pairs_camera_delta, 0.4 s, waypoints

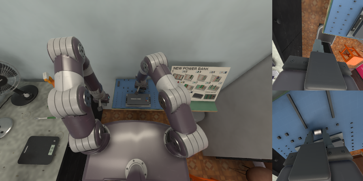R 42 -5 932, 3 38 92, 97 19 -11, 34. L -229 101 794, 0 50 87, 100 2 -1, 0. Base. Camera 1722, 0 -50 -86

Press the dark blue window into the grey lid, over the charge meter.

R: position x=+0 y=+5 z=+8 | L: position x=-1 y=+0 z=+0 rotation rx=+0.2 ry=-0.5 rz=-0.3 | base forward=+0 left=-1 turn_left=+0.0
